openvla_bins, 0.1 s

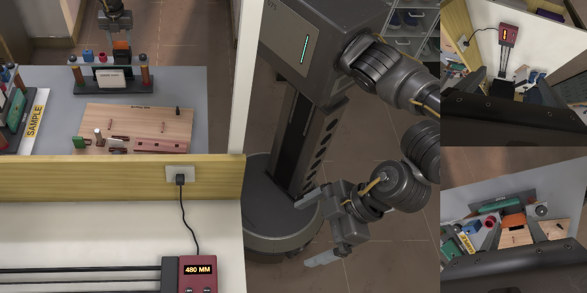R -355 -372 1497, -4 57 82, 100 -3 7, 53. L 169 167 822, -60 49 63, 5 81 -58, 110. Base. Camera 1226, 4 -58 -81

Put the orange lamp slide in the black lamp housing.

128 129 130 128 128 128 117 128 128 128 128 128 128 255 128 128 128
